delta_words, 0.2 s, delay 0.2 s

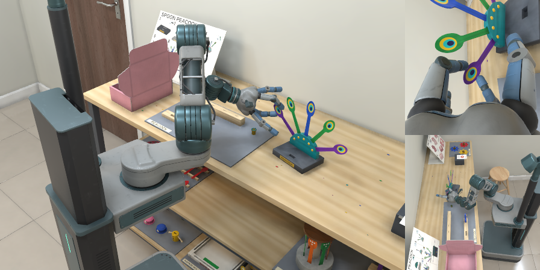R 270 849 1414, 93 37 0, -33 83 45, 31, tips 0 -25 157, 98 0 156, 0 25 157, -98 0 156. Base. Camera 973, 0 56 83, 100 1 0

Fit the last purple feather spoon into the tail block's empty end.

R left 1 down 3 away 2 open 2t500498500i500500500m500502500r500500500 B500500500
